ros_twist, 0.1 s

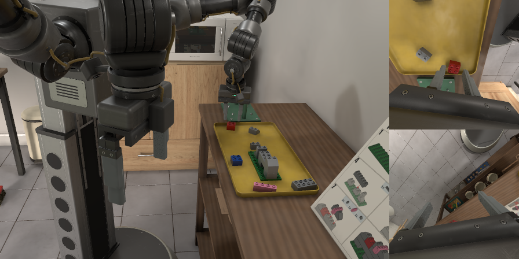R 428 -468 322, 0 0 -100, 0 100 0, 110. L 352 313 61, -4 15 -99, -97 -24 0, 40. Base. Camera 646 -823 603, -32 83 -46, 92 38 4

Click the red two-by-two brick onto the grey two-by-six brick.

right_twist: {linear: {x: 0.000, y: 0.000, z: 0.000}, angular: {x: 0.00, y: 0.00, z: 0.00}}
right_gripper: {position: 0.110}
left_twist: {linear: {x: -0.005, y: 0.018, z: -0.022}, angular: {x: 0.00, y: 0.00, z: 0.00}}
left_gripper: {position: 0.040}
cmd_vel: {linear: {x: 0.000, y: 0.000}, angular: {z: 0.00}}
